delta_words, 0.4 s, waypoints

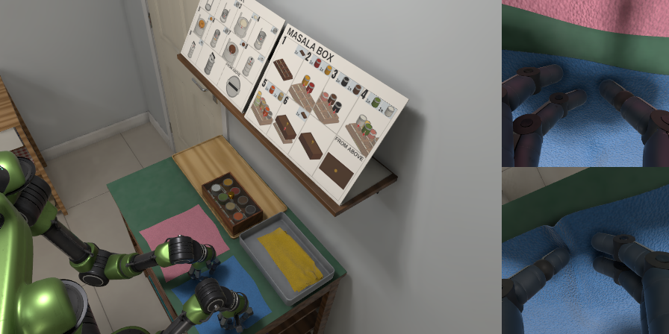R -58 1326 556, -2 100 -2, -95 -3 -31, 20, tips 0 -23 144, 12 14 146, -12 14 145. L -165 1325 728, -1 100 -1, 82 1 58, 21, tips 0 21 147, 12 -28 146, -12 -5 147. Base. Camera 1343, 0 72 69, 100 0 0

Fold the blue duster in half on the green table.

R right 1 down 3 tipaway 0 close 12t500505500i500491497m500496499 L left 2 down 4 near 1 tipleft 1 close 21t500490499i500500500m500505500 B500500500
